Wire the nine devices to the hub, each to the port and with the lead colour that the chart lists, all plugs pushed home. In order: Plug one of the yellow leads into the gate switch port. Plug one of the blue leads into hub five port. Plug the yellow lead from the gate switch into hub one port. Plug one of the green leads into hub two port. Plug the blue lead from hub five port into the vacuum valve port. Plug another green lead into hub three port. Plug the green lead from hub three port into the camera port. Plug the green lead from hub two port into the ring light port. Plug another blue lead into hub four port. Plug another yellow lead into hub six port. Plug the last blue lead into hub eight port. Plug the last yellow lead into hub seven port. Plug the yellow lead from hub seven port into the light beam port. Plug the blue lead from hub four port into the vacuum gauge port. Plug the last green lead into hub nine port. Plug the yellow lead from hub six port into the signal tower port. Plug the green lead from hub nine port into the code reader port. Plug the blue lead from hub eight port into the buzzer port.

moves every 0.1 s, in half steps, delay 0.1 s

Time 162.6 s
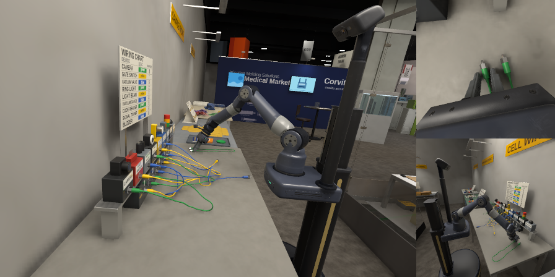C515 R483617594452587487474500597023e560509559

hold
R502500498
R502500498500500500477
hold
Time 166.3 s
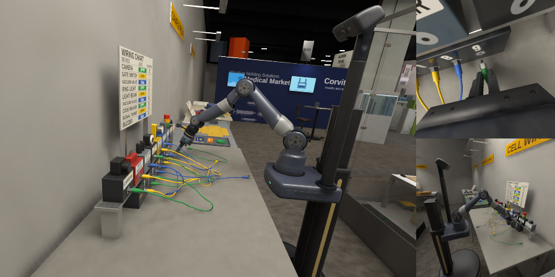C515 R459609552451587501502501600012e549501531

R490500499
R490500499
R488498501
R488496501
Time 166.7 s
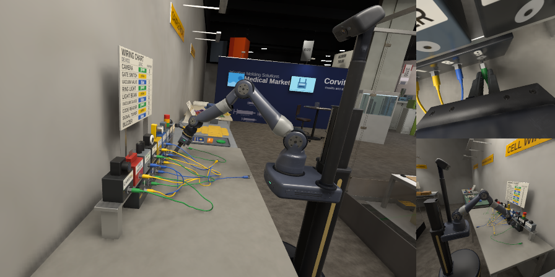C515 R456609552451587501502500600012e548503530

R490496501498500502500
R486494500
R486494500
R484494500
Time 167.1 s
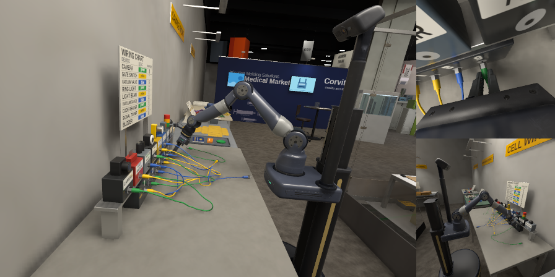C515 R454609552451587501502501600012e547504531

R484494500
R484494500501500506500
hold
hold
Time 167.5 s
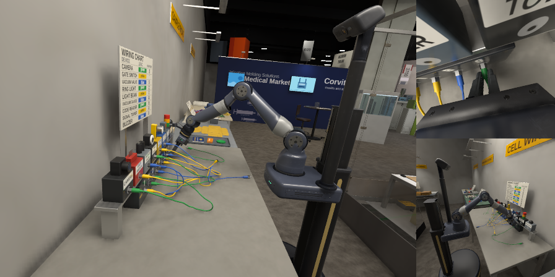C515 R453609552451587501502500600012e546505531

hold
hold
hold
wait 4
R488492500
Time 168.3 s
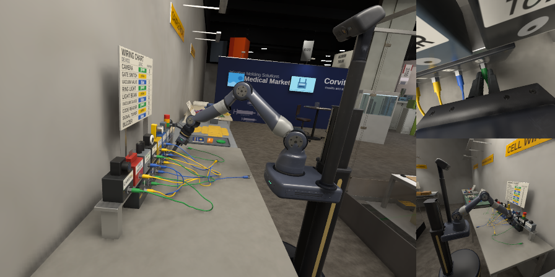C515 R453609552451587501502500600012e546505531

R484492500501500506500
hold
R482492500501500508500
R480492501
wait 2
